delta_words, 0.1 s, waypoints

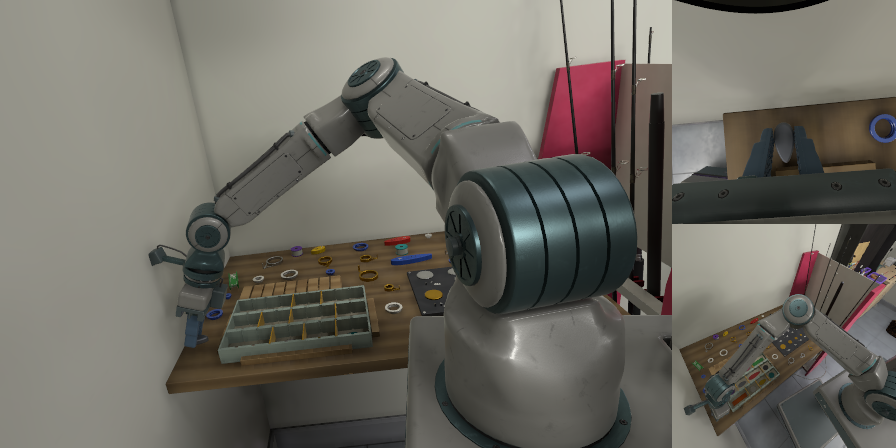R -325 446 680, -35 94 0, 0 0 100, 22. Base. Camera 485, -4 35 93, 99 12 0

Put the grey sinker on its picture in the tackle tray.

R right 4 up 13 away 2 tipaway 0 close 2 B500500500
